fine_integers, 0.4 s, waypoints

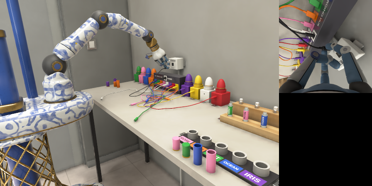R 765 38 161, 51 -2 -86, 86 -3 51, 18, tips 0 28 103, 11 3 145, -11 2 145. Base. Camera -63 -1060 360, 47 85 -26, 86 -50 -7
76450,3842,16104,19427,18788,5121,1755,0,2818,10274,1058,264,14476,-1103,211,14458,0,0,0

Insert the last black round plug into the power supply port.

76522,3464,17848,19282,19166,5120,257,0,2810,10281,-210,-12,13807,104,27,13873,-12,-1,1
